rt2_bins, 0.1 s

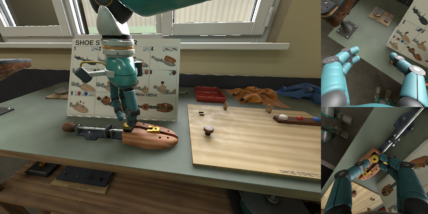R 475 41 83, 2 2 -100, 88 47 3, 21, tips 0 -20 145, 12 18 147, -12 18 146. L 507 349 259, 60 16 -79, 26 -97 0, 69, tips 0 44 145, 12 -43 147, -12 -43 147. Base. Head -7 28. Camera 197 -11 253, 88 -11 -46, -12 -99 0

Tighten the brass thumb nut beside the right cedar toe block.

0 128 128 128 128 128 159 213 128 128 128 128 128 128 128 128 128 128 128 128 128 128 128 114 128 128 128 128 128 128 128 128 128 128 128 128 128 128
